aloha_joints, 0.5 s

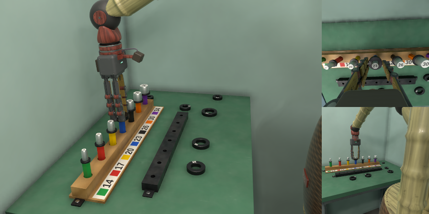R joints -3 41 15 64 0 64 3, 751 42 907, -7 0 -100, 0 -100 0, 45. Torso joints 165. Camera 419 789 1268, 24 -88 -40, -97 -25 -3
[-0.055, 0.708, 0.265, 1.115, 0.006, 1.114, 0.052, 0.34, 0.165]

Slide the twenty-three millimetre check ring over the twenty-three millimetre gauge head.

[-0.055, 0.709, 0.265, 1.114, 0.005, 1.115, 0.052, 0.46, 0.165]
